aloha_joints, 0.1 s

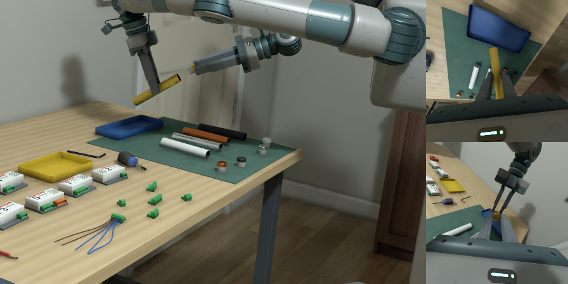R joints 119 -10 -125 121 -151 79 -65, 593 172 217, 87 33 -38, 46 -82 33, 23. L joints 99 24 -111 55 125 -92 45, 706 203 145, -31 -19 -93, 31 -95 9, 24. Torso joints 643. Camera -103 1919 578, 33 -90 -29, -93 -36 9
[1.736, 0.415, -1.931, 0.963, 2.185, -1.603, 0.782, 0.19, 2.069, -0.178, -2.176, 2.106, -2.627, 1.373, -1.135, 0.18, 0.643]

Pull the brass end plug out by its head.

[1.739, 0.434, -1.934, 0.991, 2.176, -1.593, 0.788, 0.11, 2.065, -0.170, -2.178, 2.098, -2.625, 1.353, -1.143, 0.00, 0.643]
